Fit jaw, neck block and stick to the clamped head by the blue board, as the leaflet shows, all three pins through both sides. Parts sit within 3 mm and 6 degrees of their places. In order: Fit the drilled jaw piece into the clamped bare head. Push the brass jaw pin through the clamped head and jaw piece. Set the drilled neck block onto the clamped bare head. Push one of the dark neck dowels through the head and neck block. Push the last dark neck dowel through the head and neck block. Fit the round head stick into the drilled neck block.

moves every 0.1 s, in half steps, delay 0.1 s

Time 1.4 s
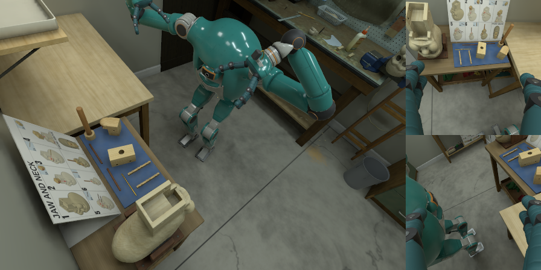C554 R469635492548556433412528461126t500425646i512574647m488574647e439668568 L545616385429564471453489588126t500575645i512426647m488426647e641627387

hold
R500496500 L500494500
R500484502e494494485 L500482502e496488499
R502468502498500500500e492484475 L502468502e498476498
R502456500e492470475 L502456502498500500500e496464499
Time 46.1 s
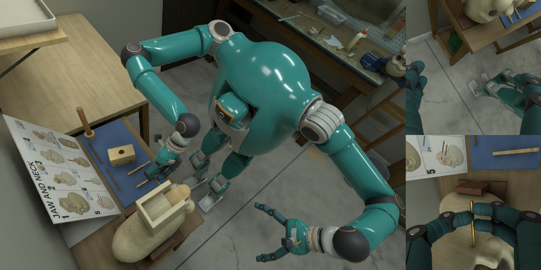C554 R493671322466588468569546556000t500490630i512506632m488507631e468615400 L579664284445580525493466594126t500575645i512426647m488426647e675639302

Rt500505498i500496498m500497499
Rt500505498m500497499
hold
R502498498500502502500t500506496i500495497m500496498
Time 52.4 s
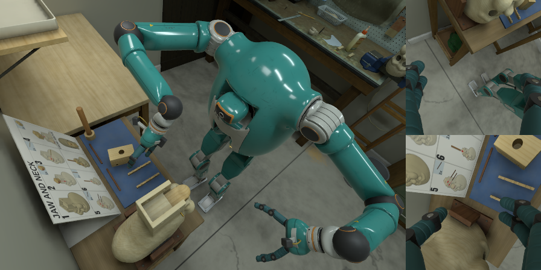C554 R476668340462589474537541583072t500455646i512544646m488544647e460607417 L579664284445580525493466594126t500575645i512426647m488426647e675639302

R468506538517472511500
R469508536517470511500
R467512536517470511500
R467516534517472511500
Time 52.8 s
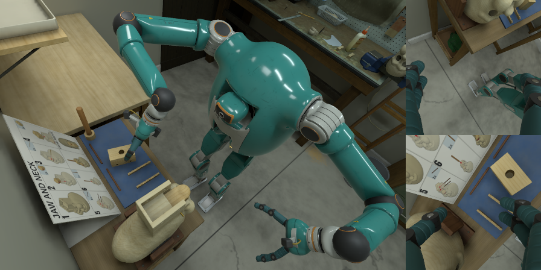C554 R470670349460589477515531594072t500454646i512544646m488544647e458605426 L579664284445580525493466594126t500575645i512426647m488426647e675639302

R466518530518472508500
R464522529518472508500
R462524529517472511500e498492527
R464532529517470511500
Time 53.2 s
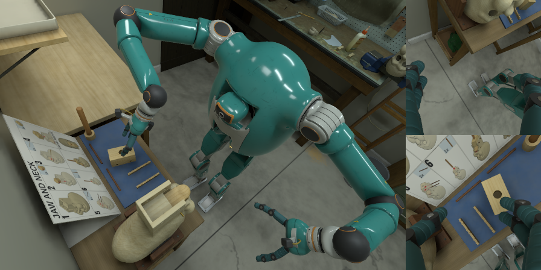C554 R462674356459589480492518598072t500454646i512544646m488544647e457604433 L579664284445580525493466594126t500575645i512426647m488426647e675639302

R463540527518470508500
R467556526516474507500
R472566521512478508500
R481568515510484506500
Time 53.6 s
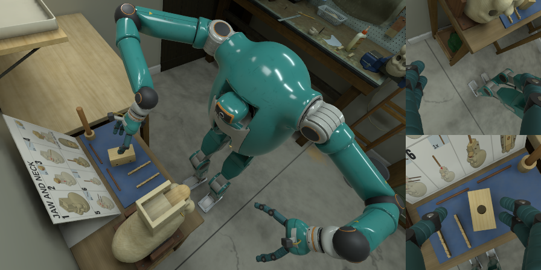C554 R454683362457589482470505595072t500454646i512544646m488544647e456605438 L579664284445580525493466594126t500575645i512426647m488426647e675639302

R494558508
R498542502
R500526500
R500512500
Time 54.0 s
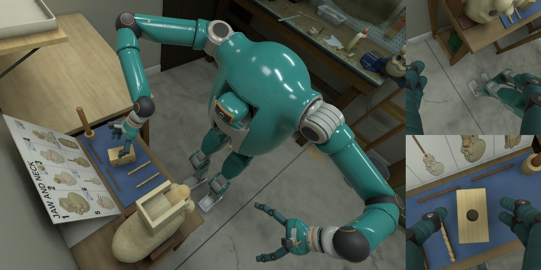C554 R451695364456588483463499593072t500454646i512544646m488544647e456612437 L579664284445580525493466594126t500575645i512426647m488426647e675639302

hold
hold
R504518499500498500500
R508536498500496500500e502516491
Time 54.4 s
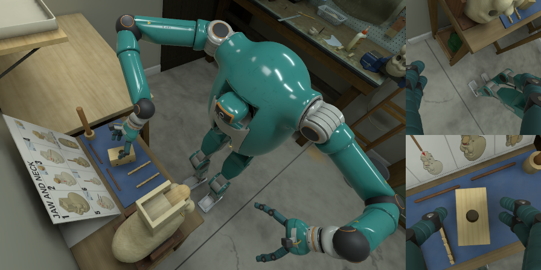C554 R451697364456588483463500593072t500454646i512544646m488544647e456613437 L579664284445580525493466594126t500575645i512426647m488426647e675639302

R506544499e502522489
R502544498498498498500e502524491
R502542500e503526493
R500534500
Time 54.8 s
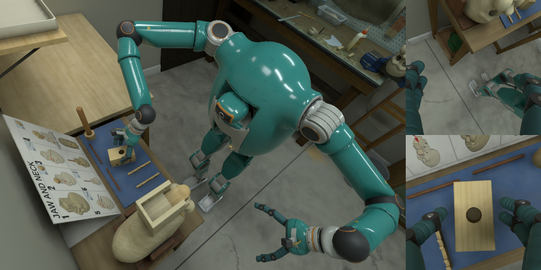C554 R452706364457588482461500592072t500454646i512544646m488544647e457618435 L579665284445580525493466594126t500575645i512426647m488426647e675639302

R500524500
R502514500
R500506500
hold
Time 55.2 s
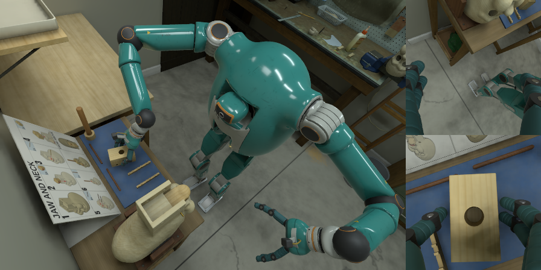C554 R452711364457588481461500592072t500454646i512544646m488544647e457621434 L579664284445580525493466594126t500575645i512426647m488426647e675639302

hold
hold
Rt500505494i500495493m500495493
R498500502
R497500503t500505493i500496493m500496493
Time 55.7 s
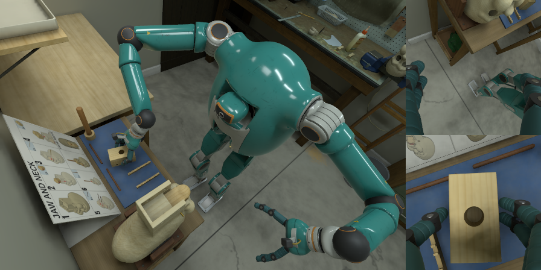C554 R452712364457588481461501592066t500457643i512540643m488540643e457622434 L579664284445580525493466594126t500575645i512426647m488426647e675639302

R498500502502500502500t500504493i500496493m500496493
Ri500495493m500496493
R500500498500500500500t500502496i500495493m500496493
Rt500501500i500495495m500496495
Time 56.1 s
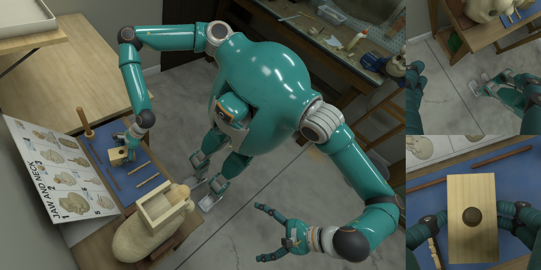C554 R452712364457588482461499592055t500462635i512534634m488534634e457622434 L579664284445580525493466594126t500575645i512426647m488426647e675639302

Rt500501504i500498500m500498500
Rt500511502i500494501m500494501
Rt500520497i500489499m500489499
Rt500522494i500486497m500486497
